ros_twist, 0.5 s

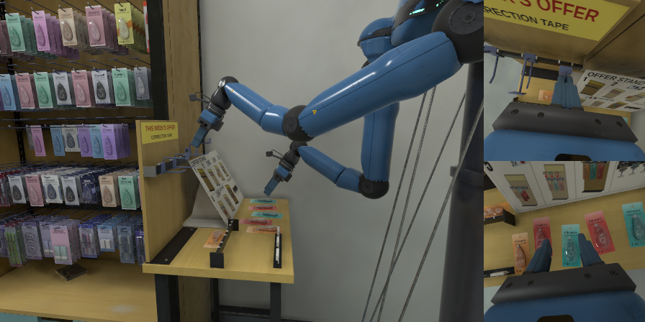R 446 -401 117, 57 0 -82, 0 -100 0, 52. L 686 -181 339, 55 0 -83, 0 -100 0, 3. Base. Camera 384 719 410, 15 -98 -14, -99 -15 -2

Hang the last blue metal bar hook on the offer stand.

right_twist: {linear: {x: 0.000, y: 0.000, z: 0.000}, angular: {x: 0.00, y: 0.00, z: 0.00}}
right_gripper: {position: 0.052}
left_twist: {linear: {x: 0.043, y: 0.000, z: -0.013}, angular: {x: -0.01, y: -0.01, z: 0.00}}
left_gripper: {position: 0.000}
cmd_vel: {linear: {x: 0.000, y: 0.000}, angular: {z: 0.000}}
